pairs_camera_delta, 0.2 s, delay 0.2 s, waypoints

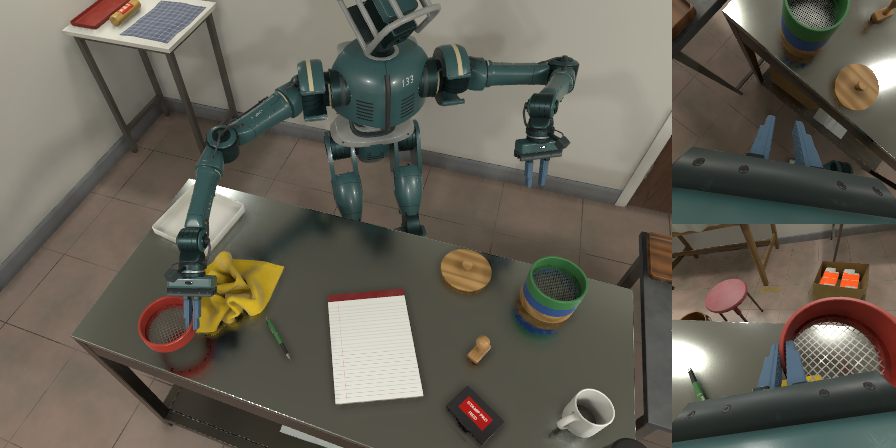R -356 249 1193, -1 100 2, -100 -1 7, 8. L 546 -117 1320, 10 88 46, -99 13 -4, 26. Base. Camera 1162, -5 -63 -78

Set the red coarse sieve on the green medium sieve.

R: position x=+0 y=+0 z=+0 rotation rx=+0.4 ry=+0.1 rz=+0.4 grip=-8 | L: position x=+1 y=+0 z=+1 rotation rx=+0.2 ry=-0.2 rz=+0.2 | base forward=+37 left=+83 turn_left=+11.9
